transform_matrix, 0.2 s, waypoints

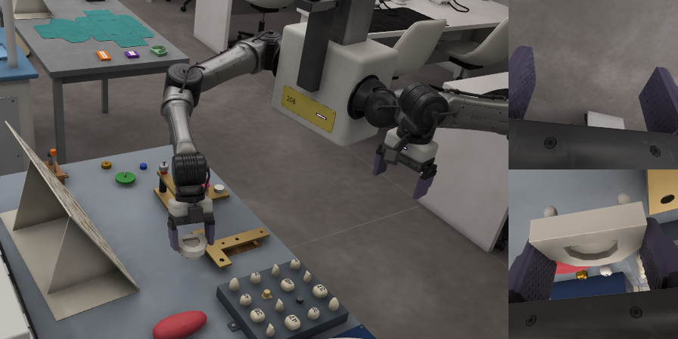R 609 145 79, 13 35 -93, -94 34 0, 76. L 333 474 346, 0 0 -100, 0 -100 0, 94. Base. Camera 1303 960 948, -62 -58 -52, -73 67 13
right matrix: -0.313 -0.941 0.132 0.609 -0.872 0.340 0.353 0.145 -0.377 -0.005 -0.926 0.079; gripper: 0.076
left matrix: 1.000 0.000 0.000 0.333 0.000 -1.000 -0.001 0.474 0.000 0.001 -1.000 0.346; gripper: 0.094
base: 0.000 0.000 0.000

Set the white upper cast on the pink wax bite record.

right matrix: -0.158 -0.985 0.069 0.591 -0.913 0.173 0.371 0.124 -0.377 -0.005 -0.926 0.097; gripper: 0.066
left matrix: 1.000 0.000 -0.001 0.333 0.000 -1.000 0.000 0.474 -0.001 0.000 -1.000 0.346
